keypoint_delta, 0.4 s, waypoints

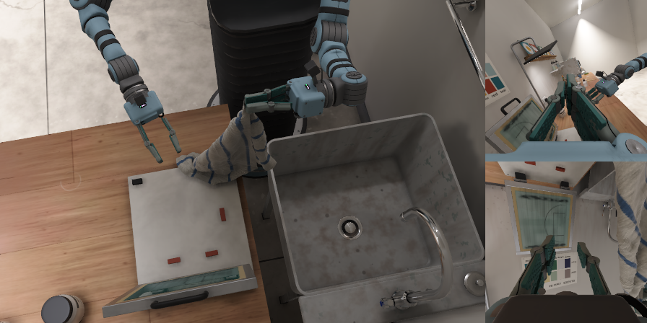R -199 985 398, 48 26 -84, 87 -1 49, 40. L 13 813 431, -96 -13 -24, -27 38 88, 2. Camera 1276, -1 94 35, 100 1 0

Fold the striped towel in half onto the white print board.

R500502499498495499498498498 L496450487509469481508483487
